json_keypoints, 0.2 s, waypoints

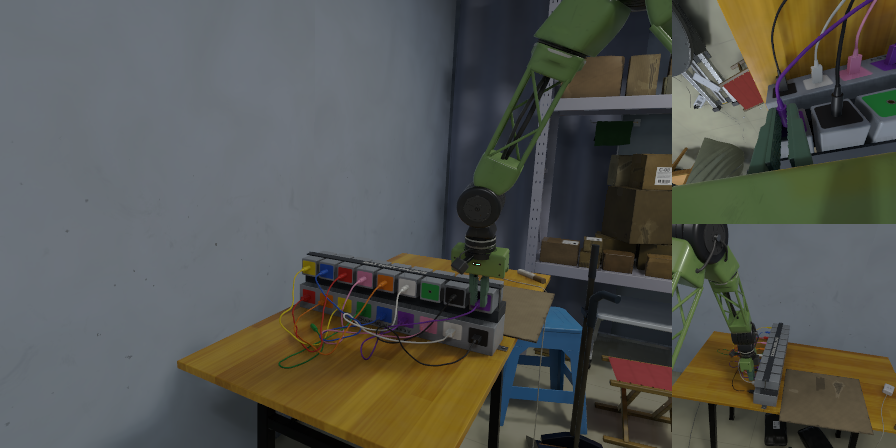R 691 -215 119, 0 -17 -99, 100 0 0, 10. Base. Camera 457 751 472, 53 -83 -18, -84 -54 1
{"arm": {"points": [691.0, -194.3, 237.4, 676.0, -214.7, 119.2, 706.0, -214.7, 119.1]}, "base": [0.0, 0.0, 0.000]}

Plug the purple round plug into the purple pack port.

{"arm": {"points": [691.0, -193.9, 237.2, 668.4, -215.3, 119.2, 713.3, -215.3, 119.1]}, "base": [0.0, -0.2, -0.001]}
